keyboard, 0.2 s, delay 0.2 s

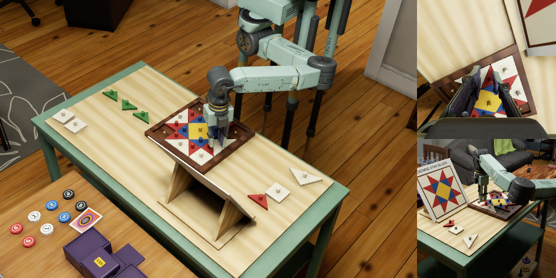R 60 1120 1168, 0 100 0, -93 0 -36, 24. Base. Camera 2038, 2 69 72, 100 -3 0

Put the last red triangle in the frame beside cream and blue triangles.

> d27 s36 q1
